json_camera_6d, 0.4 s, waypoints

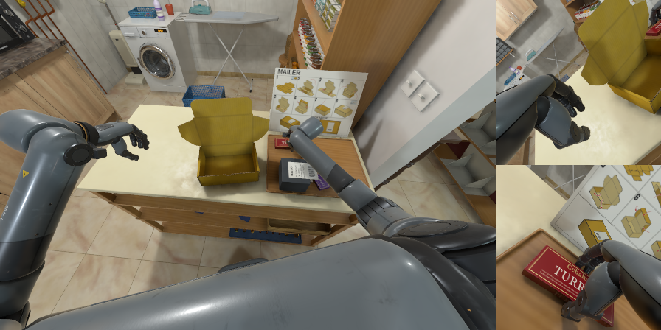R 220 -111 832, -1 57 82, 6 -82 57, 61, tips 16 6 124, 27 84 125, 6 83 125, -16 82 121. L -339 -44 514, 2 50 87, -22 85 -49, 26, tips 16 -25 124, 25 -68 125, 6 -68 124, -15 -69 121. Base. Head -12 55. Camera 1479, 0 -57 -82
{"right": {"position": [0.220, -0.111, 0.832], "rotation": [-0.998, -0.053, 0.023, 0.057, -0.823, 0.565], "gripper": 0.061, "thumb": [0.016, 0.006, 0.124], "index": [0.027, 0.084, 0.125], "middle": [0.006, 0.083, 0.125], "ring": [-0.016, 0.082, 0.121]}, "left": {"position": [-0.339, -0.044, 0.514], "rotation": [0.975, 0.186, -0.124, -0.223, 0.845, -0.485], "gripper": 0.026, "thumb": [0.016, -0.025, 0.124], "index": [0.025, -0.068, 0.125], "middle": [0.006, -0.068, 0.124], "ring": [-0.015, -0.069, 0.121]}, "base": [0.000, 0.000, 0.000], "head": [-0.209, 0.959]}

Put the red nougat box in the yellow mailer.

{"right": {"position": [0.220, -0.111, 0.833], "rotation": [-0.998, -0.053, 0.022, 0.057, -0.823, 0.565], "gripper": 0.041, "thumb": [0.016, 0.008, 0.124], "index": [0.027, 0.079, 0.125], "middle": [0.006, 0.079, 0.125], "ring": [-0.016, 0.079, 0.121]}, "left": {"position": [-0.339, -0.045, 0.515], "rotation": [0.975, 0.186, -0.124, -0.223, 0.845, -0.486], "gripper": 0.027, "thumb": [0.016, -0.025, 0.124], "index": [0.025, -0.068, 0.125], "middle": [0.006, -0.068, 0.124], "ring": [-0.015, -0.069, 0.121]}, "base": [0.000, 0.000, 0.000], "head": [-0.212, 0.957]}
